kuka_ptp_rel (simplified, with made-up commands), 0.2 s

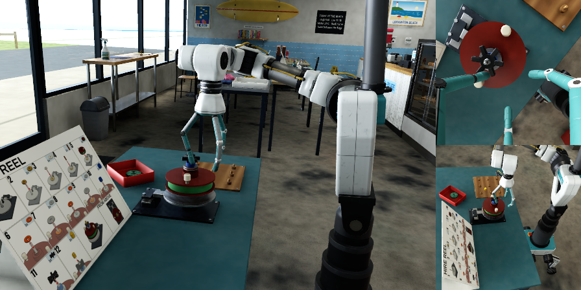R joints 109 19 -89 102 -77 92 72, 425 59 173, 0 0 -100, -98 -21 0, 82, tips 0 -45 199, 42 24 199, -42 24 199. Torso joints 270. Base. Camera 105 1030 540, 28 -91 -29, -95 -30 5

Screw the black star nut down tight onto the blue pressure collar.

PTP_REL {A1 -0.18, A2 0.13, A3 -0.08, A4 -1.31, A5 -0.25, A6 0.20, A7 -1.43}
GRIP(83.7)
SET_thumb({thumb_x 0.0, thumb_y -1.1, thumb_z 0.1})
